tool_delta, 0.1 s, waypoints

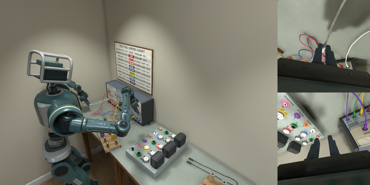R -30 718 1119, 33 93 16, -46 1 89, 25. L -550 884 1536, 39 92 0, 2 -1 100, 11. Base. Camera 1779, -1 44 90, 100 2 0

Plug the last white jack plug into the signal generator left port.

R500500500 L471536467491500477490 B500500499
